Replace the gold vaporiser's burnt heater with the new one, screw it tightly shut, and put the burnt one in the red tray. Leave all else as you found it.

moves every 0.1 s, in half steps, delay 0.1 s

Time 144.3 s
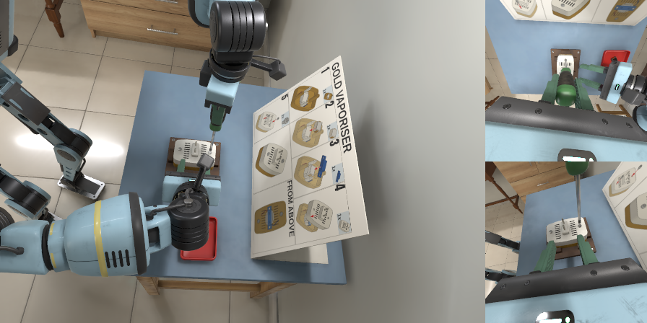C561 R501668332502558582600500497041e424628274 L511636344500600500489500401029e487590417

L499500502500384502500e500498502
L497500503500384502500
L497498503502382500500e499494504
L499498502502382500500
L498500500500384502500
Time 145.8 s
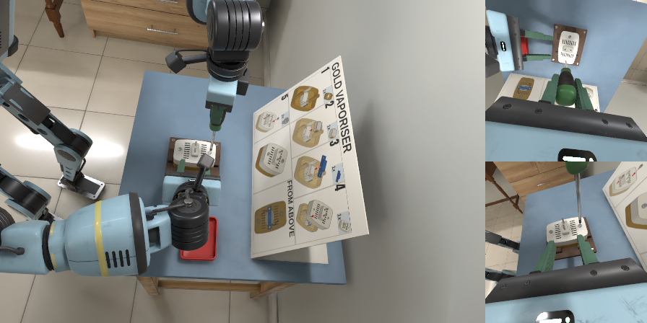C561 R501668332502558582600500497041e424628274 L510637345500600500498500600029e487588418

L501500496502384500500
L501500498502392500500
L500506500500432500500
L500510500500474500500
L500518500e500502500
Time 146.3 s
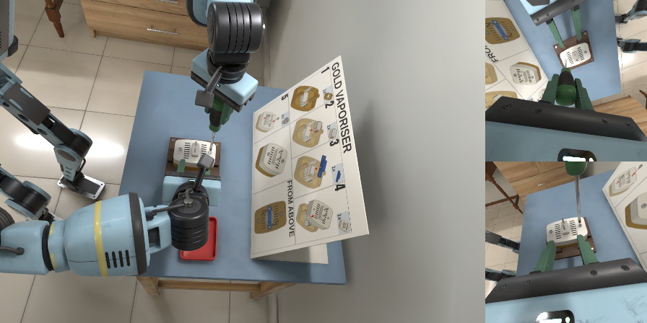C561 R501668332502558582600500497041e424628274 L510637344500600500418500558029e487588417

L500522500500508500500
L500514500498548500500
L500512502500592500500
L500512502500614500500e500506502
L501512504500618500500e501504504
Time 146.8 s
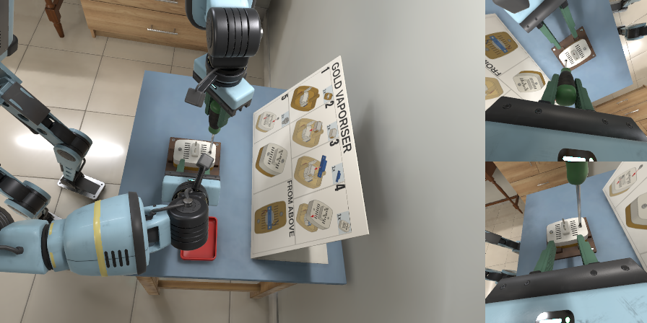C561 R500668332502558582600500497041e424628274 L510639344500600500440500580029e487590417

L501512504498620499500e502508508
L501512504498620499500e502510508
L503512503500620500500e500506502
L502512501500618500500e500508502
L502514501500618498500e501510504
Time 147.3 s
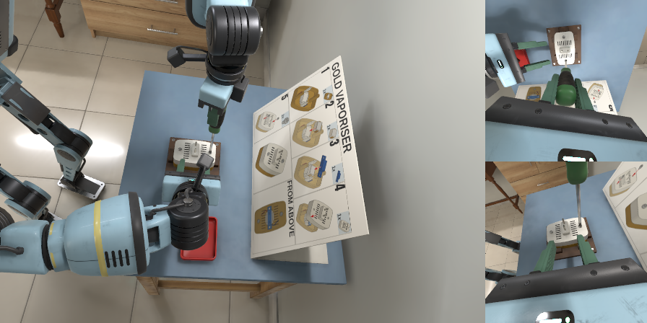C561 R500668332502558582600500497041e424628274 L510639345500600500553500585029e487590418

L504514501500620498500e500508502
L504514501498620500500e500506502
L506514500500620500500e500506500
L504514499500618498500e500510502
L504514499500618498500e500510502
